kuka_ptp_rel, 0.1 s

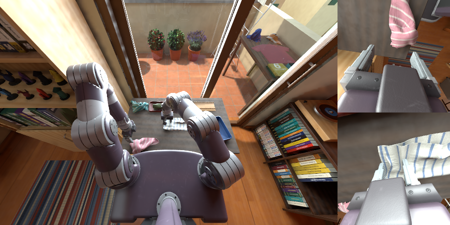R joints -26 67 25 60 -2 29 28, 472 12 30, -1 -2 -100, 0 -100 2, 44. L joints 14 32 22 130 1 -5 -105, 303 252 160, 1 0 -100, -100 0 -1, 94. Torso joints 833. Base. Head 0 57. Camera 12 2 895, 54 0 -84, 0 -100 0

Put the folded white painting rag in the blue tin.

R: PTP_REL {A1 0.01, A2 0.54, A3 -0.10, A4 -0.38, A5 -0.01, A6 -0.07, A7 0.00}
